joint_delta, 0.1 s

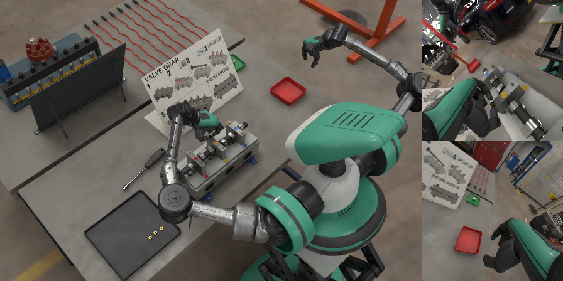R joints 122 87 -88 114 -103 85 -140, 472 -400 251, -1 0 -100, 97 -26 -1, 22, tips 15 21 124, 16 72 125, 6 44 74, -10 40 66, -21 39 60. L joints 106 44 -91 90 125 -73 -58, 497 93 154, 1 1 -100, 18 98 1, 8, tips 17 -31 107, 18 -64 107, 7 -44 74, -10 -40 66, -22 -40 59. Torso joints 227. Base. Camera -257 697 1404, 47 -38 -80, -65 -76 -2

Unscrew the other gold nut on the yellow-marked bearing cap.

R501500501500501501499500t500500500i500500500m500500500r500500500l500500500 L484394517358547312239493t500495500i500504501m500500499r500500499l500500499 B500500500
